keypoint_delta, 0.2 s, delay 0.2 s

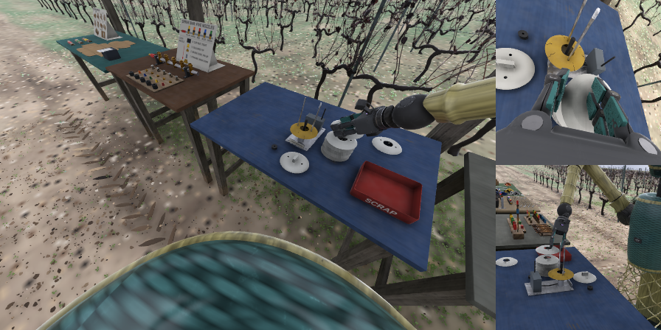R 366 393 534, -26 69 68, 81 -23 55, 43. Base. Camera 558, 0 76 65, 100 0 0

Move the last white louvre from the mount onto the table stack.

R499537499505499505497502497 B500500500
